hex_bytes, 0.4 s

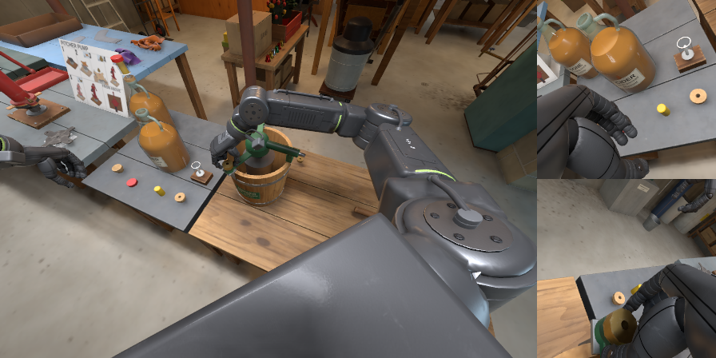R -123 422 333, 0 100 -1, -98 0 -20, 22, tips 12 15 105, 13 60 106, 5 38 58, -9 35 52, -18 34 47. L -491 378 253, 3 97 -23, 1 -23 -97, 23, tips 13 -21 105, 18 -56 106, 4 -57 106, -11 -57 103, -23 -59 92. Base. Camera 691, 0 83 56, 100 0 0

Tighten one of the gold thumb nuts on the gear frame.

800800800800800800D9E74E86E8028B479D7FB800800800800800800800800800800800800800800800B82800800800800800800800800800800800800800800800800800800
